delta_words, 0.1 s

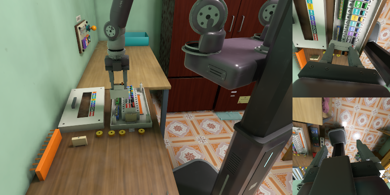R 337 132 1030, 0 100 0, 89 0 46, 94. L -111 337 664, 1 100 -1, 99 -1 11, 44. Base. Camera 502, 1 52 86, 100 -2 0

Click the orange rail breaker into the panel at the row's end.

R right 0 tipaway 0 L right 6 up 8 away 55 tipaway 1 close 10 B500500500
